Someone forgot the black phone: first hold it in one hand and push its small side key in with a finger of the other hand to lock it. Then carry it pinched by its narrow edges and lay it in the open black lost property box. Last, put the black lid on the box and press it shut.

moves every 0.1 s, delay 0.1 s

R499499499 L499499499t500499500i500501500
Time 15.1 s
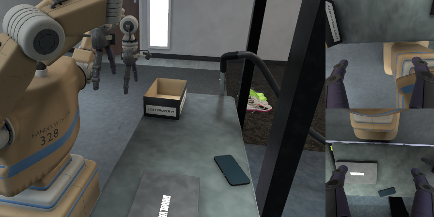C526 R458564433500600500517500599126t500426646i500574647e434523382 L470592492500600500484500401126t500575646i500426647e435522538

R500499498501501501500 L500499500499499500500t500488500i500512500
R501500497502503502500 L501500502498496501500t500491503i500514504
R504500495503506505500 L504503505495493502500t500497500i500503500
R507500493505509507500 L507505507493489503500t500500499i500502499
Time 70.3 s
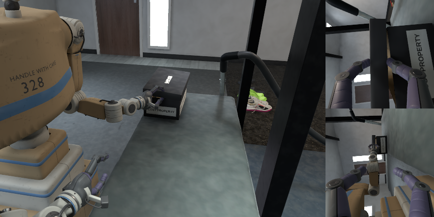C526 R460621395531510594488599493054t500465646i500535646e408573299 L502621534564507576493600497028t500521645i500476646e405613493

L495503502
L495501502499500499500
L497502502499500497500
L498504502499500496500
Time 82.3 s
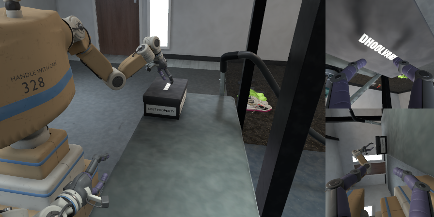C526 R460621395531510594488599493054t500465646i500535646e408573299 L509614578536590523447500585055t500536646i500464647e443598528

L498469500i500500499
L499480500
L500489500
L499495500
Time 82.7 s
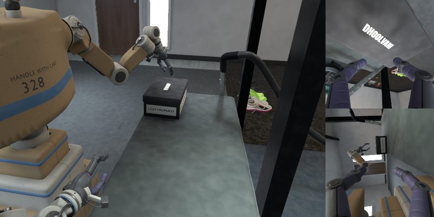C526 R460621395531510594488599493054t500465646i500535646e408573299 L508603578536590523447500585055t500536646i500465647e446593533

hold
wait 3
L499498499
L499498498
hold
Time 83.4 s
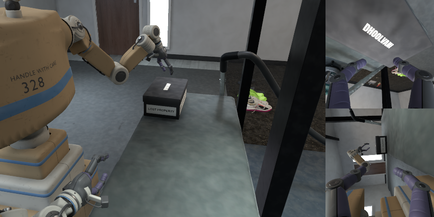C526 R460621395531510594488599493054t500465646i500535646e408573299 L508603578536590523447500585055t500536646i500465646e446593533

hold
hold
hold
hold
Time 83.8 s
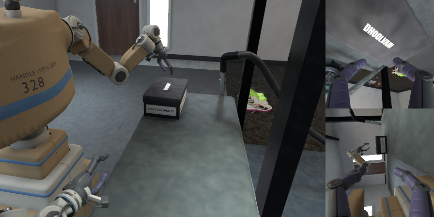C526 R460621395531510594488599493054t500465646i500535646e408573299 L508603578536590523447500585055t500536646i500465646e446593533

hold
hold
hold
hold
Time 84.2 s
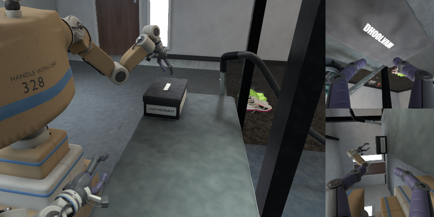C526 R460621395531510594488599493054t500465646i500535646e408573299 L508603578536590523447500585055t500536646i500465646e446593533

done
